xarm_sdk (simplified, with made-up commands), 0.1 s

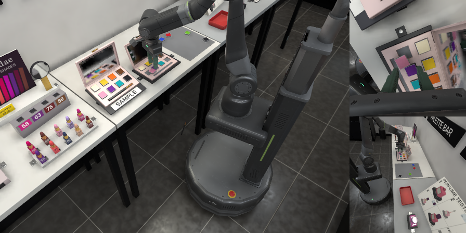R 485 69 913, 0 0 -100, 86 -51 0, 38. Camera -49 921 1708, 28 -58 -77, -89 -45 1
arm.set_servo_cartesian([484.8, 68.6, 913.1, -179.9, 0.2, 59.4])
arm.set_gripper_position(294)

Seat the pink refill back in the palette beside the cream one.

arm.set_servo_cartesian([482.7, 77.5, 912.6, -179.9, 0.3, 68.4])
